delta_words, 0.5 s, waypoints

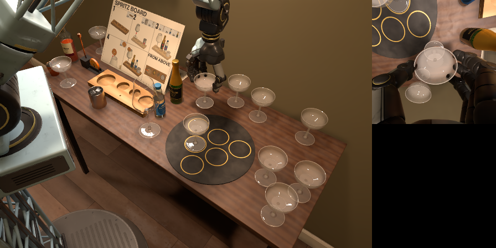R 80 677 871, -1 100 1, -62 -1 78, 80, tips 0 -49 177, 30 47 179, 0 54 179, -30 42 179. Base. Camera 832, 0 72 69, 100 0 0

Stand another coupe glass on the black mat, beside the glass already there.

R left 29 down 15 near 82 ccw 8 tipleft 1 close 15t500508499i500497500m500494500r500497500
